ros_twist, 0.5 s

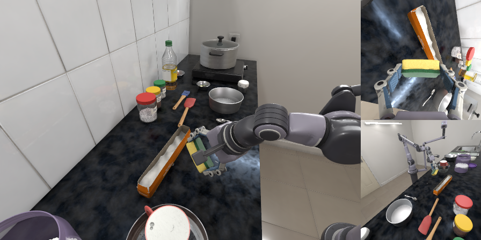R 350 246 133, 56 16 -81, 81 8 58, 85. Camera 78 441 501, 72 -36 -60, -44 -90 0

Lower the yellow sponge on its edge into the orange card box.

twist: {linear: {x: 0.068, y: 0.107, z: -0.002}, angular: {x: 0.87, y: 0.23, z: -0.70}}
gripper: {position: 0.085}
